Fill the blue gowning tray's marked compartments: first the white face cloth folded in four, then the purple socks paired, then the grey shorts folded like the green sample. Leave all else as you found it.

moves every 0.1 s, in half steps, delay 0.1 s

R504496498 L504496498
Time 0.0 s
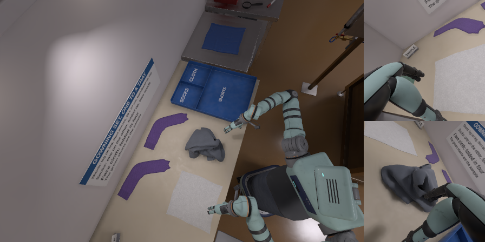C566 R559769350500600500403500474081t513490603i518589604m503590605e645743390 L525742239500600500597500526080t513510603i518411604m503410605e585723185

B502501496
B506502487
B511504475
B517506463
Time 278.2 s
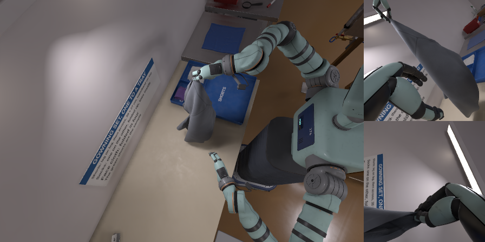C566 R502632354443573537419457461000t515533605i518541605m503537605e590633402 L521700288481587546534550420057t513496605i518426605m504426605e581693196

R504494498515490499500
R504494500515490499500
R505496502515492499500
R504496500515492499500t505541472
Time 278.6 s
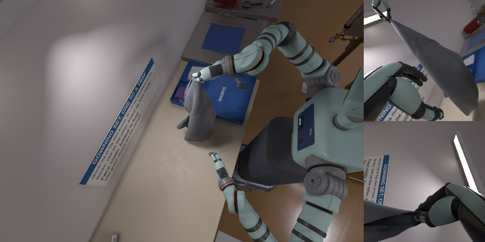C566 R502631353441569542421463451000t515533605i518541605m503537605e590633401 L521700288481587546534550420057t513496605i518426605m504426605e581693196

R504496498515490499500
R504496498515490499500
R503496501515492499500
R503494501515492499500
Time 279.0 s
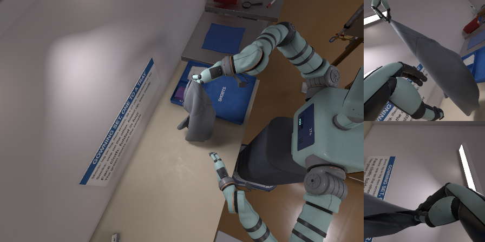C566 R501631353438564546425470441000t515533605i518540605m504536605e590633401 L521700288481587546534550420057t513496605i518426605m504426605e581693196

R504494500516492501500
R504496500513492500500e504496498
R504496500513492498500
R505494502511494499500
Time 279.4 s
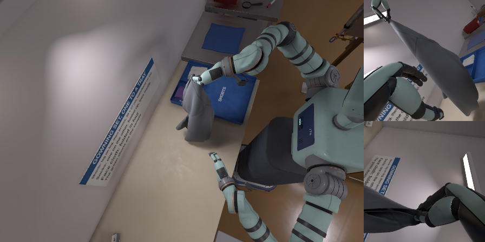C566 R501631353436559548429477434000t515533605i518541605m504536605e590632401 L521700288481587546534550420057t513496605i518426605m504426605e581693196

R505496502507496501500
hold
hold
hold
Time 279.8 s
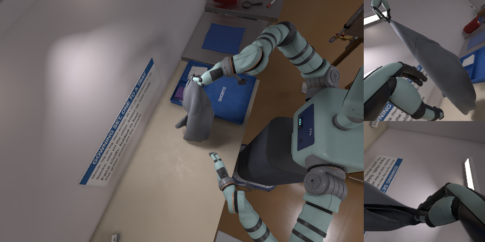C566 R501631353435558549430479432000t515533605i518541605m504536605e590633401 L521700288481587546534550420057t513496605i518426605m504426605e581693196

hold
hold
hold
hold
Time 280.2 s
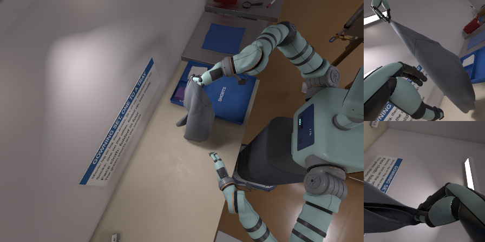C566 R501631353435558549430479432000t515533605i518541605m504536605e590633401 L521700288481587546534550420057t513496605i518426605m504426605e581693196

hold
hold
hold
hold
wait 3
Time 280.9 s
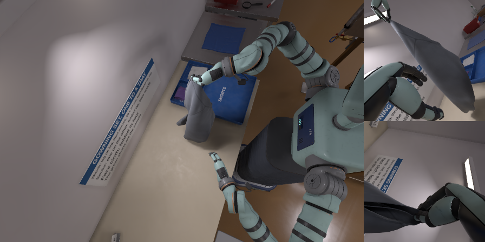C566 R501631353435558549430479432000t515533605i518541605m504536605e590633401 L521700288481587546534550420057t513496605i518426605m504426605e581693196

hold
hold
hold
hold
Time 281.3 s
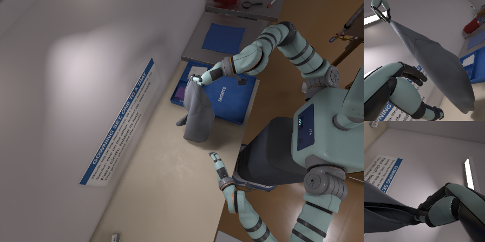C566 R501631353435558549430479432000t515533605i518541605m504536605e590633401 L521700288481587546534550420057t513496605i518426605m504426605e581693196

hold
hold
hold
hold
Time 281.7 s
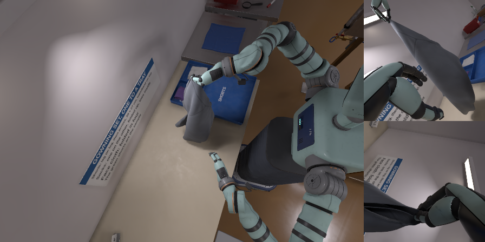C566 R501631353435558549430479432000t515533605i518541605m504536605e590633401 L521700288481587546534550420057t513496605i518426605m504426605e581693196

hold
hold
hold
hold
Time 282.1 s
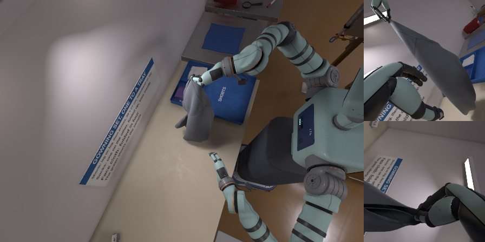C566 R501631353435558549430479432000t515533605i518541605m504536605e590633401 L521700288481587546534550420057t513496605i518426605m504426605e581693196

hold
hold
hold
hold
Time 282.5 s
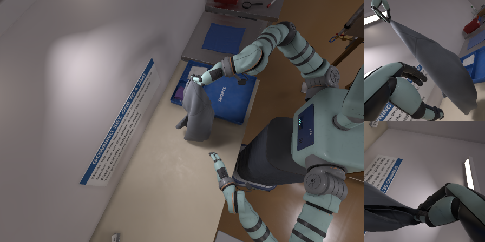C566 R501631353435558549430479432000t515533605i518541605m504536605e590633401 L521700288481587546534550420057t513496605i518426605m504426605e581693196

hold
hold
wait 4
R503494501497502499500 L507492510498500505500t500501500i500499500m500499500
R501494502493504499500 L510486520495500512500t500499500i500501500m500500501
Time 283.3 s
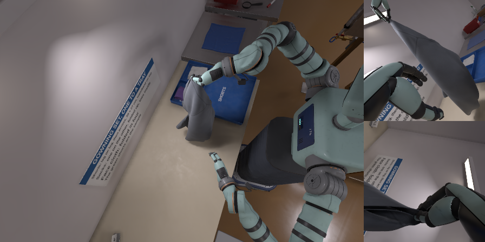C566 R501631353435558549430479432000t515533605i518541605m504536605e590633401 L521700288480587546534550420057t513496605i518426605m504426605e581693196

R499494503488508499500 L509482527491500513500m500501500
R499496503484510499500 L511476532490502516500t500498500i500502500m500502500
R497496504482512500500 L514472538490502520500t500494500i500505500
R497494504480512501500 L516472541490502520500t500499500i500502500m500502500
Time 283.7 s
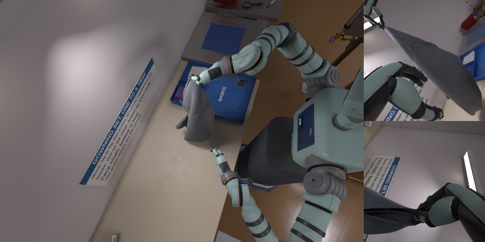C566 R500631353439564547425473439000t515533605i518541605m504536605e590632399 L522696294471587540528548417055t513495605i518427605m504427605e577688198

R497494504479512499500 L515472544488502521500t500495500i500504500m500503500
R497494504479512499500 L515472544488502521500t501488499i500508500m500506499
R497494504479512499500 L515470544488502521500t500498500i500502500m500501500
R497494504479514499500 L515470544489502523500i500499500m500501500
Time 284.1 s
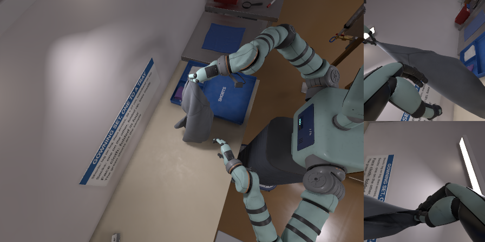C566 R498631353444571542420465452000t515533605i518541605m504536605e589632397 L524691303457584533519544412041t513486604i518434605m504431605e568686204

R497494504479514499500i495471481 L517472543489502523500
R497494504480512501500 L517472543488502521500t500501500i500499500m500502500
R497494504480512501500 L515470544488500521500i500501500
R497494504479514499500 L515470544489500523500t500498500i500502500m500502500
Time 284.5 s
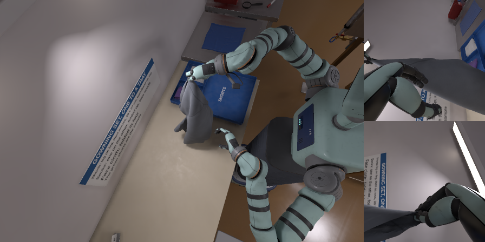C566 R497631353448578536415459466000t515533605i518540605m504536604e588632395 L526685312444579526511538408045t513489605i518432605m504432605e559683213

R497494504479514499500 L517472543489502523500t500496500i500503500
R497496504479512499500 L516474541488502521500t500488498i500508499m500504499
R497496504479512499500 L514472542488502521500t500497500i500502500m500501500
R498494505479514499500 L515472544488502521500t501489498i500507499m500505499
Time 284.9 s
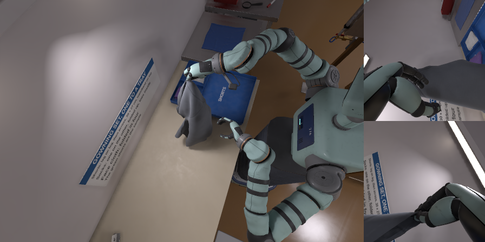C566 R495631353453584528412456482000t515533605i518541605m504536604e587633392 L528679321431570520505531405033t513482604i518437605m504435605e551679224

R497494504478514500500 L517474543488502521500t500504501i500499501m500502501
R497494504478512500500 L516474541488502521500t500503501i500500501
R497494504479512499500 L514472542489502523500m500501501
R497494504479512499500 L514472542488502521500t499500500i500501500m500502500
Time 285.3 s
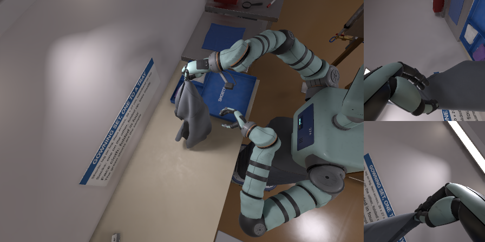C566 R493630354456588518410456498000t515533605i518541605m504536604e586633389 L530673331421559515499523403033t513483605i518438606m504437606e545673236

R499496503482512500500 L514474538488502521500t500499500
R499496503484512499500 L512478534491502518500m500502500
R501494502487508500500 L511482528494500514500i500501500
R503494501489506501500 L510486520495500512500
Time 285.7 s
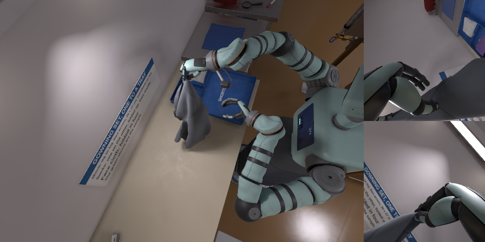C566 R492630354458590510410457512000t515533605i518541605m504536604e586633387 L532668339413548511495514401031t513482605i518439606m504439605e543668246

L507490510
hold
R504496500
hold
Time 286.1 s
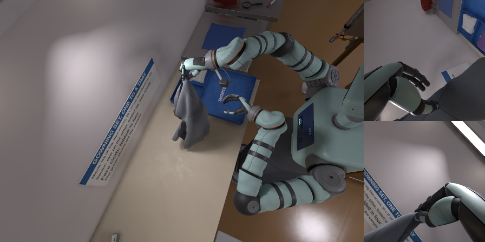C566 R492630354458591508411457515000t515533605i518541605m504536604e586633387 L533667341411545511495512401030t513482605i518439606m504440606e543667248

hold
hold
hold
hold
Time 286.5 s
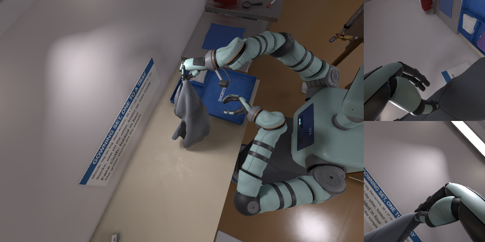C566 R492630354458590508411457515000t515533605i518541605m504536604e586633387 L533667340411545511494513401030t513482605i518439606m504440606e543667248

hold
L503498501
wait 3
L504498500
hold
hold
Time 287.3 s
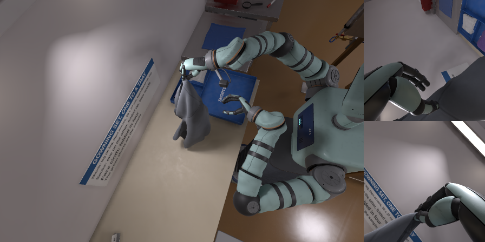C566 R492630354458590508411457515000t515533605i518541605m504536604e586633387 L533667340411545511494513401030t513482605i518439606m504440606e543668248

hold
hold
hold
hold
